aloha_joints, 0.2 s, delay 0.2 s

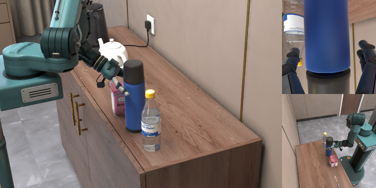R joints 43 -103 50 135 99 -57 -84, 415 -32 170, 64 -56 -53, 66 75 0, 103, tips 0 -60 122, 10 57 124, -10 58 124. Torso joints 778. Camera -95 -1437 899, 32 83 -45, 93 -38 -4
[0.749, -1.804, 0.878, 2.348, 1.721, -0.993, -1.471, 0.98, 0.000, -0.060, 0.122, 0.010, 0.057, 0.124, -0.010, 0.058, 0.124, 0.778]

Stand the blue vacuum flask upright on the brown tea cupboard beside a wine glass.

[0.695, -1.841, 0.838, 2.378, 1.820, -0.988, -1.485, 1.00, 0.000, -0.063, 0.122, 0.010, 0.063, 0.123, -0.010, 0.063, 0.123, 0.778]
